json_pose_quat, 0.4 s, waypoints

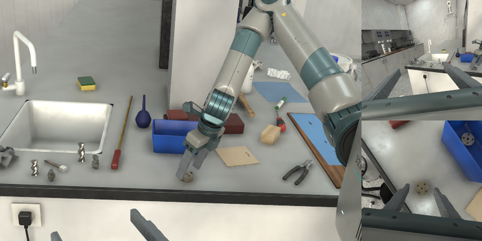R 429 -464 38, 23 -22 -95, -67 -74 0, 72. L 634 99 265, 48 -87 -7, -88 -48 0, 128. Camera 558 683 752, -7 -90 -43, -100 4 7
{"right": {"position": [0.429, -0.464, 0.038], "rotation": [0.059, 0.920, -0.357, 0.149], "gripper": 0.072}, "left": {"position": [0.634, 0.099, 0.265], "rotation": [0.345, 0.629, -0.374, 0.587], "gripper": 0.128}}

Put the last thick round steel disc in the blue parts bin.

{"right": {"position": [0.432, -0.467, 0.017], "rotation": [0.058, 0.920, -0.357, 0.149]}, "left": {"rotation": [0.345, 0.629, -0.374, 0.588]}}
